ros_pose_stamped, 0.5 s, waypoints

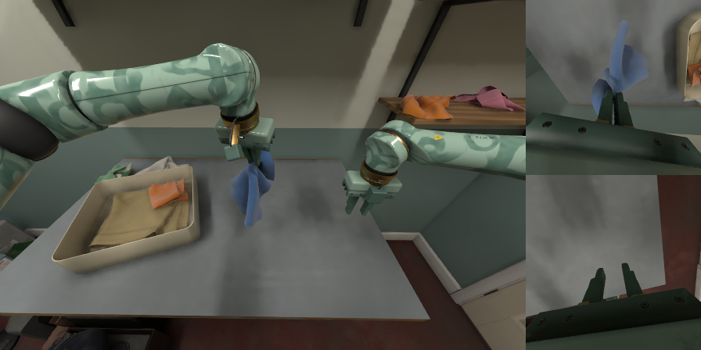R 466 -261 168, 0 0 -100, -8 -100 0, 31. L 515 22 303, 31 -14 -94, 34 94 -2, 6. Base. Head 0 40. Camera 154 0 556, 77 0 -64, 0 -100 0
right_pose: {position: {x: 0.4662, y: -0.2608, z: 0.1679}, orientation: {x: 0.999, y: -0.040, z: 0.001, w: 0.001}}
right_gripper: {position: 0.0305}
left_pose: {position: {x: 0.5150, y: 0.0219, z: 0.3032}, orientation: {x: 0.168, y: 0.971, z: -0.041, w: 0.167}}
left_gripper: {position: 0.0056}
base: {forward: 0.0000, left: 0.0000, turn_left: 0.000}
head: {pan: 0.001, tilt: 0.698}

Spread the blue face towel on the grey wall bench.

right_pose: {position: {x: 0.4650, y: -0.2673, z: 0.1677}, orientation: {x: 0.999, y: -0.044, z: 0.000, w: 0.001}}
right_gripper: {position: 0.0517}
left_pose: {position: {x: 0.4897, y: -0.0155, z: 0.2901}, orientation: {x: 0.164, y: 0.975, z: -0.032, w: 0.144}}
left_gripper: {position: 0.0042}
